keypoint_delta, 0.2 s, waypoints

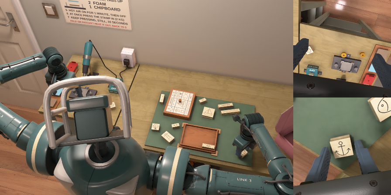R 336 1140 648, 0 100 0, 79 0 61, 43. L -392 945 831, 0 100 0, -96 0 27, 110. Base. Camera 1183, -5 77 64, 100 6 0

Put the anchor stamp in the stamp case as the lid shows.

R500506500500500499500500500 L500500500 B500500500
